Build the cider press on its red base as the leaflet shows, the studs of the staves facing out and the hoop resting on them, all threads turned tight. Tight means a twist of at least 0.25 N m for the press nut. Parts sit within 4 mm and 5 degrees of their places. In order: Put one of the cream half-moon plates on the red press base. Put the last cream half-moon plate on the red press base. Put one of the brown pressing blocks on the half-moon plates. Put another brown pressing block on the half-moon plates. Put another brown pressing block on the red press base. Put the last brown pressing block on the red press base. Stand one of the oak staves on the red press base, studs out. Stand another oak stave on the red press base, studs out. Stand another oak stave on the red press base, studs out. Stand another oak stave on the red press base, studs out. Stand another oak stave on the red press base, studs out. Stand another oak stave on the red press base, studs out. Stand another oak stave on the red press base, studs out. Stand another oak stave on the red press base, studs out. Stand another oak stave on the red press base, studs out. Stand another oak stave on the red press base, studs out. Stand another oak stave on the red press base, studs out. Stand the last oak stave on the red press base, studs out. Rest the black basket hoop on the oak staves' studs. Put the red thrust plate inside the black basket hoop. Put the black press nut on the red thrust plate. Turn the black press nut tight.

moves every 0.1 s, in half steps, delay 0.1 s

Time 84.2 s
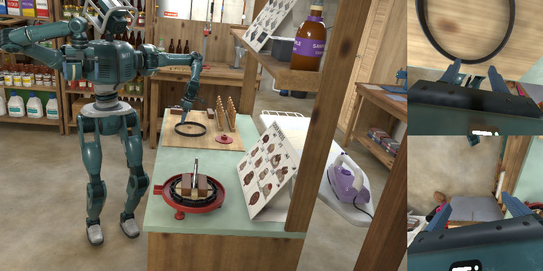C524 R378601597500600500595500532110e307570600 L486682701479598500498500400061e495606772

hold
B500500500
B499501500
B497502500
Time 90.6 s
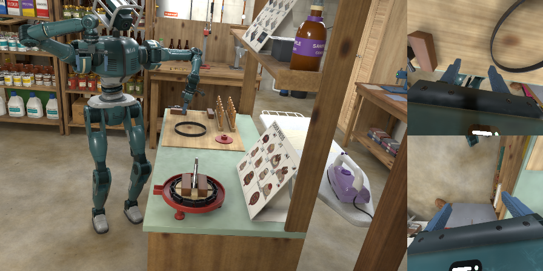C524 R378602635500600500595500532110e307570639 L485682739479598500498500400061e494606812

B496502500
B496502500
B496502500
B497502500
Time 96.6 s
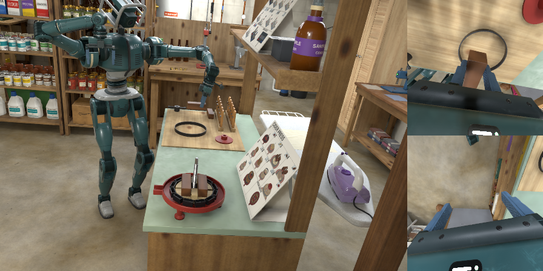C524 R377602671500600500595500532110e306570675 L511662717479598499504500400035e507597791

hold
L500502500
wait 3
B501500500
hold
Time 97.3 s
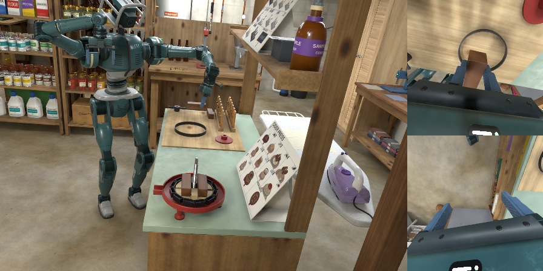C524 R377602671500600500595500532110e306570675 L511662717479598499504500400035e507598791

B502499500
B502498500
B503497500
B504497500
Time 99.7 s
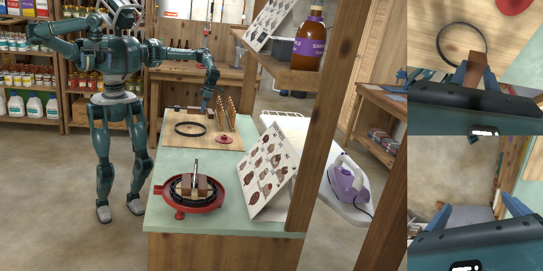C524 R378602651500600500595500532110e307570655 L511662697479598499504500400035e507598771

B506496500
B506496500
B505497500
B504498500
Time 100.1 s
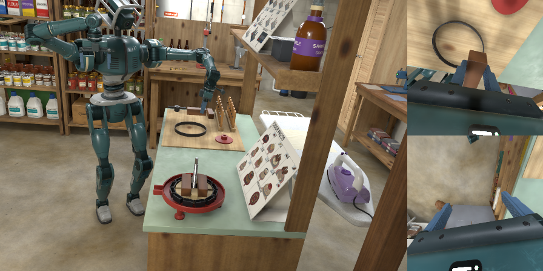C524 R378602648500600500595500532110e307570652 L511662693479598499504500400035e507598768

B503498500
B503498500
hold
hold
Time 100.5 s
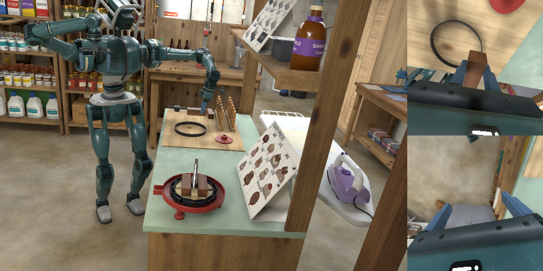C524 R378602646500600500595500532110e307570650 L511662692479598499504500400035e507598766

B501500500
B502499500
B503498500
B504497500
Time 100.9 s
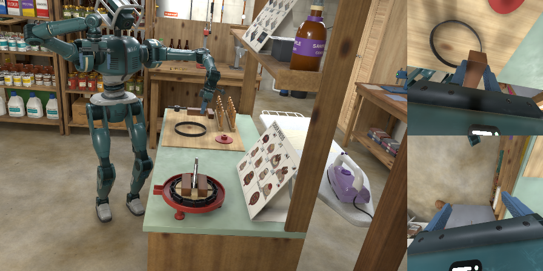C524 R378602645500600500595500532110e307570650 L512662691479598499504500400035e508598766

B505497500
B506496500
B507495500
B508495501
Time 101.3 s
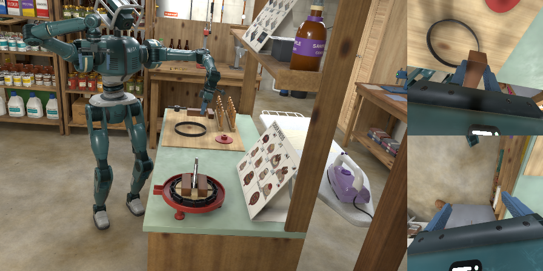C524 R378602643500600500595500532110e307570647 L512662689479598499504500400035e508598763

B508495500
B509495500
B509494500
B509494500
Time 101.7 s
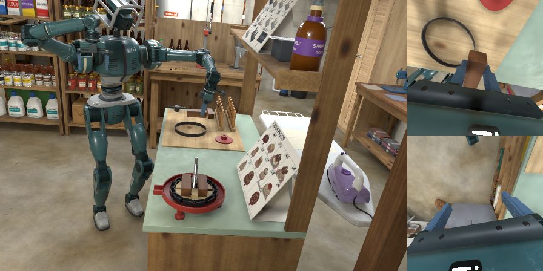C524 R378602638500600500595500532110e307570643 L512662685479598499504500400035e508598759

B508495500
B507496500
B507496500
B506496500
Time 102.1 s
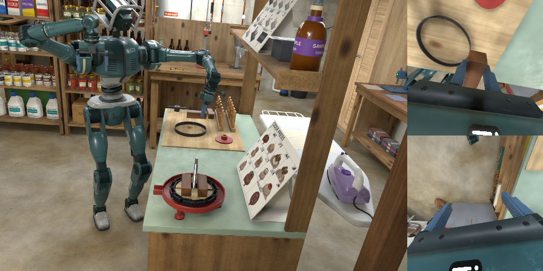C524 R378602634500600500595500532110e307570639 L512662680479598499504500400035e508598755

B505497500
B503498500
B502498500
hold
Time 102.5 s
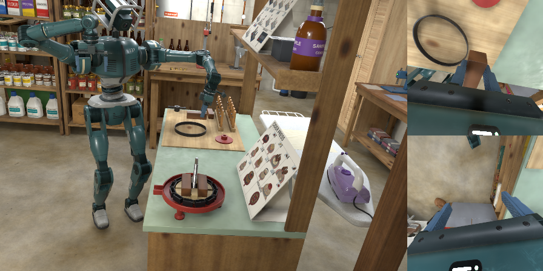C524 R378602632500600500595500532110e307570636 L512662678479598499504500400035e508598752

B504498500
B510495500
B517490500
B523485500
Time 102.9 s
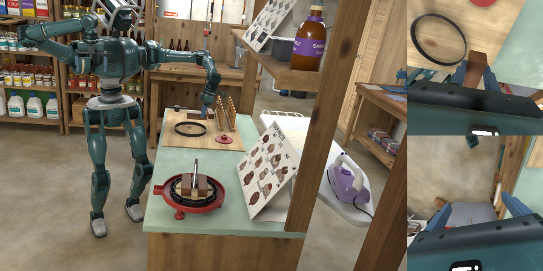C524 R379601630500600500595501532110e308570634 L512662675479598499504500400035e508598750

B530481500
B536477500
B541474500
B546471501
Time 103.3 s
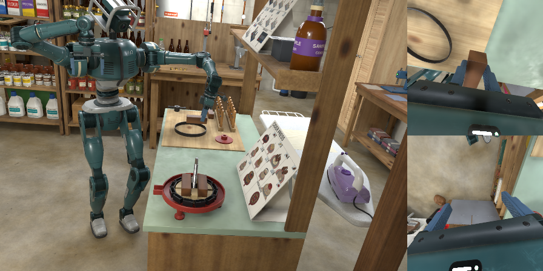C524 R379602613500600500595500532110e308570620 L512662659479598499504500400035e508598736

B550469501
B554466500
B557464500
B559463500
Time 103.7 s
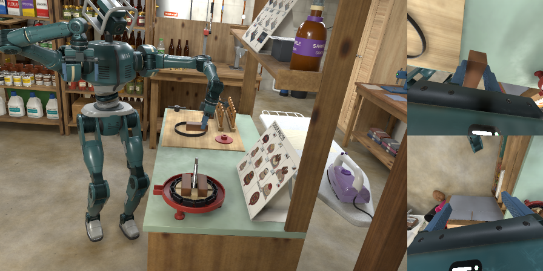C524 R380602587500600500595500533110e309570595 L513662634479598499504500400035e509598711

B560462500
B561462500
B562461501
B561462501
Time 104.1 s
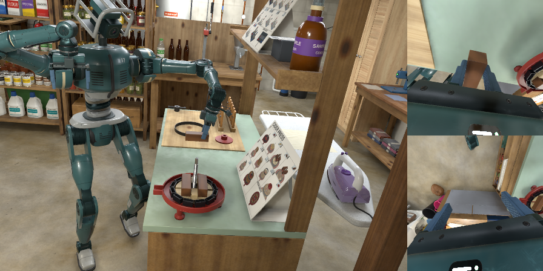C524 R381602557500600500595500533110e310570564 L514662603479598499504500400035e510598681

B559463500
B556464500
B553466500
B549469500
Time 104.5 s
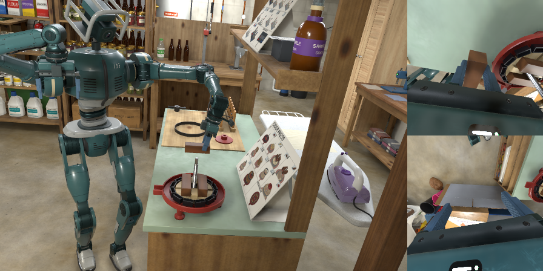C524 R382602527500600500594500533110e311570534 L515663573479598499504500400035e511598651

B545472500
B540475500
B535479500
B528482500
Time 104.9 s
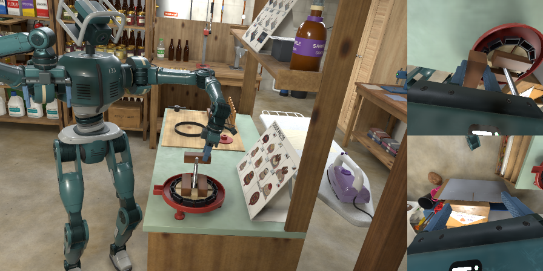C524 R382602505500600500595500533110e311570511 L516663551479598499504500400035e511597628

B522486500
B515490500
B509495500
hold
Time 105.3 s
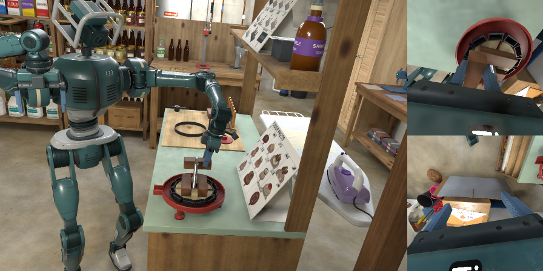C524 R382602495500600500595500533110e312570499 L516663541479598499504500400035e512598616

hold
hold
hold
hold
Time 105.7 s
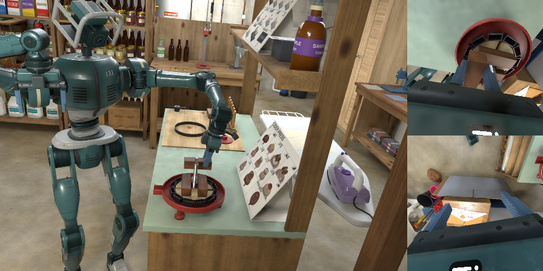C524 R383602495500600500594500533110e312570498 L516662541479598499504500400035e512598615

hold
hold
L500470500
L500438497
L500408490
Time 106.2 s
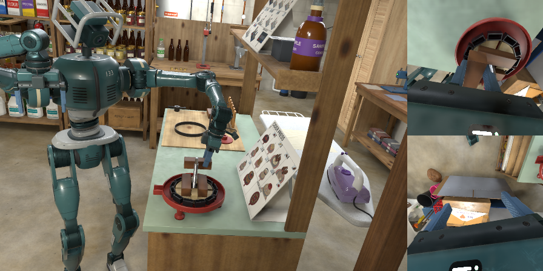C524 R383602495500600500594500533110e312570498 L516661541479598499504500400035e512597615

L500398477
L498418446
L497454415
L496498402500502500500
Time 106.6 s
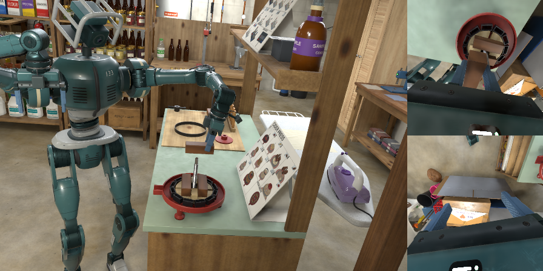C524 R383602495500600500594500533110e312570498 L516641536479598499505500400035e510590610

L497536410
L497576440
L500602470
L502596491
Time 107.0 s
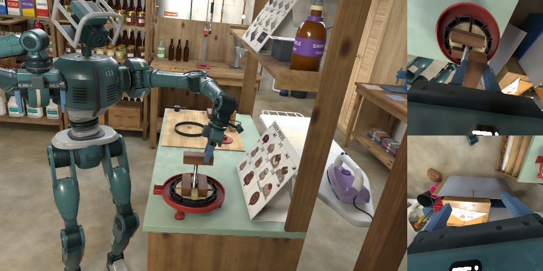C524 R383602494500600500595500533110e312570498 L515647518479598499504500400035e503594590

L501570498
L500536500
hold
hold
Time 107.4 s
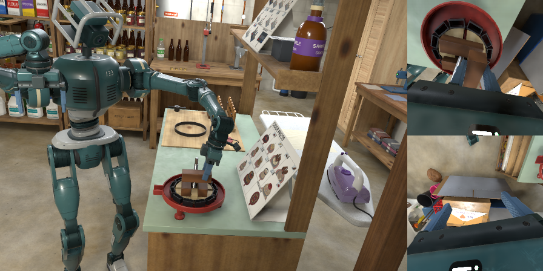C524 R383602495500600500594500533110e312570498 L515662516479598499504500400035e503601588

hold
L500500500
L499502502
L496514505502500501500
L496526509502500504500
L495530506
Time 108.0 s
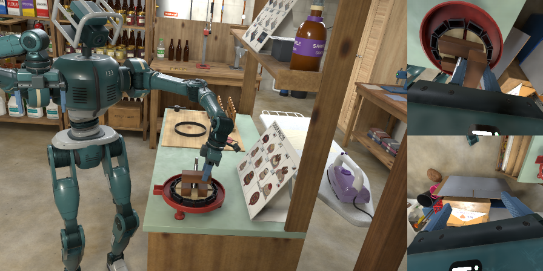C524 R383602495500600500595500533110e312570498 L515664517479598499504500400035e503601589

L498524503500500503500
L499518502
L499512502
hold
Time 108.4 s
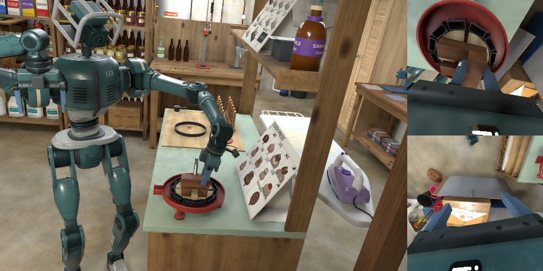C524 R383602495500600500595500533110e312570498 L514669518477597500504501400035e503604589

hold
hold
L500500500500500500500
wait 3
L500500500500500500510
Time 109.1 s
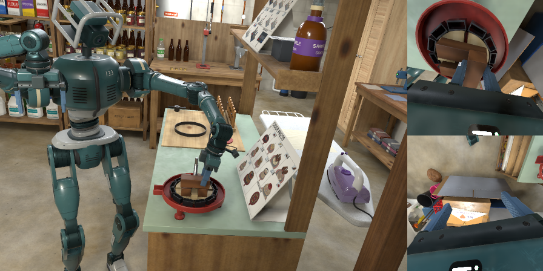C524 R383602495500600500594500533110e312570498 L514669518477597499504500400035e503604589

L500500500500500500509
hold
hold
L500492500
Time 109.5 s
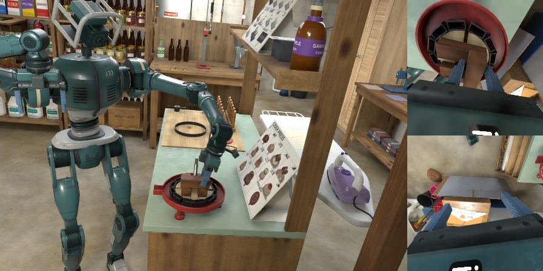C524 R383602495500600500595500533110e312570498 L514669518477597499504500400044e503604589

L500472500502500501500
L500460510
L502466531500500497500
L504480561500500493500
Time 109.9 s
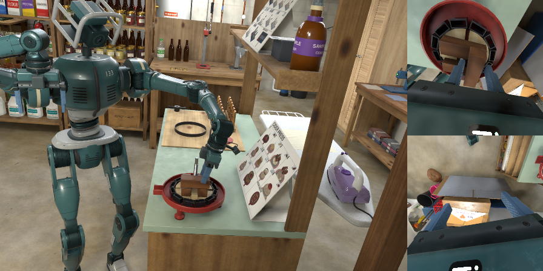C524 R383602495500600500594500533110e312570498 L514665518477597500504501400044e504602590

L508492596500500490500
L508498619501498488500
L508500629501498486500
L509500632501498486503
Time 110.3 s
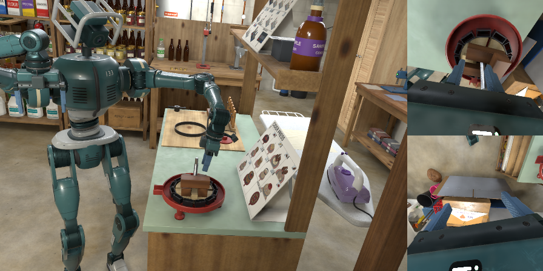C524 R383602495500600500594500533110e312570498 L516662537484599500504500400044e511598611

L509500632501500486500
L510500630502500487500
L510500630502498487500
L511500631504498485500
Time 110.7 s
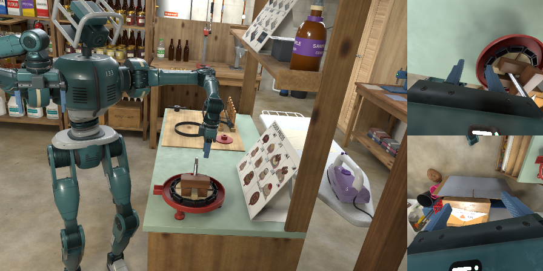C524 R383602495500600500594500533110e312570498 L518662565495600500505500400047e512598640

L510500633502498484500
L511498631501500486500
L511498631502500487500
L511500631504498485503e414540611
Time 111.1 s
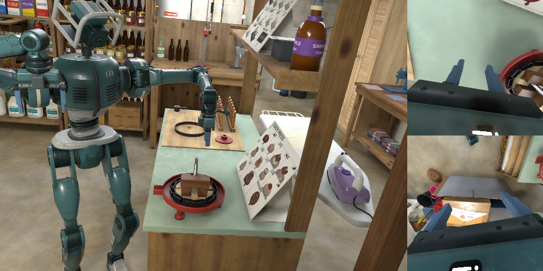C524 R383602495500600500594500533110e312570498 L520662592506600500506500400047e501604667

L511500631502498484500e403546599
L511504628501498486500
L510516623502498487500
L508538606504498488500
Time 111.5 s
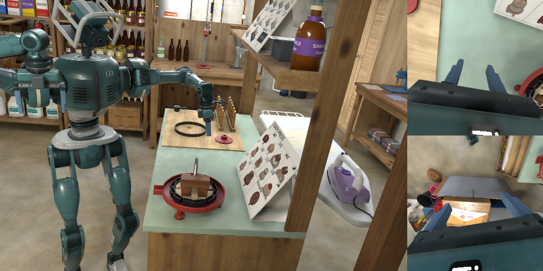C524 R383602495500600500595500533110e312570498 L522662620517599501508499400050e481612689

L505570576503500490500e429514534
L505586546
L503576520
L500552507
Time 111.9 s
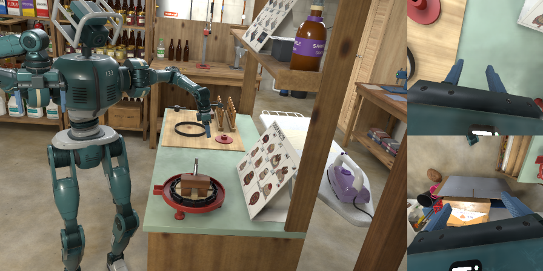C524 R383602495500600500595500533110e312570498 L523675637524597502508500400050e465615697

L498526499
hold
L500500500
hold
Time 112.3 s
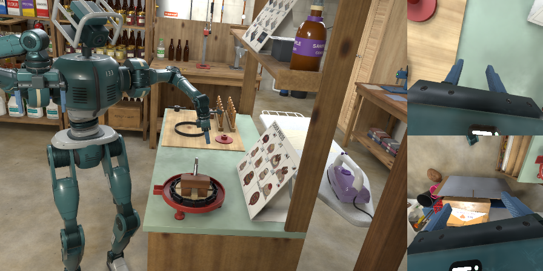C524 R383602495500600500594500533110e312570498 L523682638524597502508501400050e466614697

B499501500
B494504500
B486509500
B478514500
B470519500
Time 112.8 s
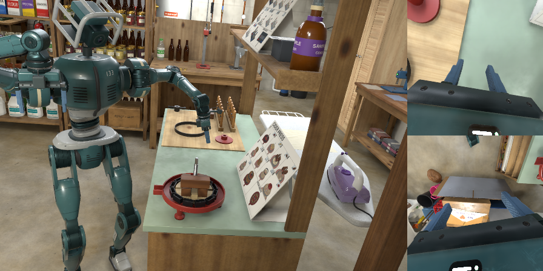C524 R383602497500600500595500533110e312570501 L523682641524597503508501400050e466614700

B463524500
B456528500
B451531500
B447534499
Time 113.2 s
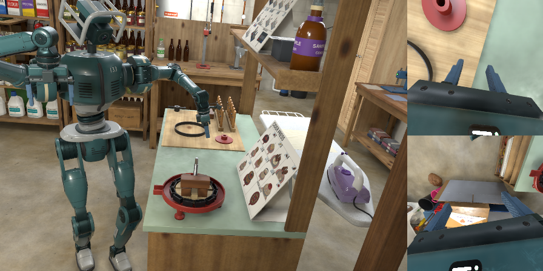C524 R382602515500600500594500533110e311570519 L523682659524597503508501400050e465614718

B445536499
L500500500 B443537500
B442537500
B442537500
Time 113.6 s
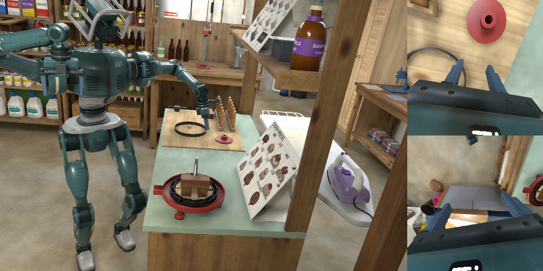C524 R382602543500600500595500533110e311570547 L522682687524597502508501400050e465614746

B444536500
B448534500
B452531500
B457528500
